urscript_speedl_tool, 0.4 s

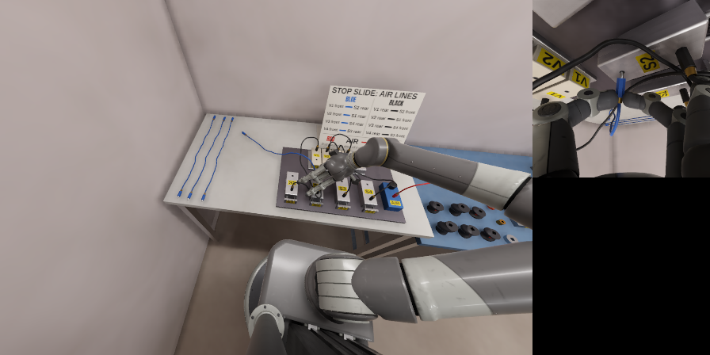R 220 645 441, -47 83 29, -61 -8 -79, 4, tips 0 -16 159, 30 105 172, 0 12 161, -30 94 176. Base. Head 13 57. Camera 1546, 0 84 54, 100 0 0

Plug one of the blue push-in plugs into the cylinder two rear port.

speedl(in_tool([0.010, 0.002, -0.008, 0.04, 0.25, -0.01]), a=5)
rq_move(255)
set_thumb([0.000, 0.000, 0.000])
set_index([0.000, 0.000, 0.000])
set_middle([0.000, 0.000, 0.000])
set_ring([0.000, 0.000, 0.000])
set_base([0.000, 0.000, 0.000])
set_head([0.00, 0.00])
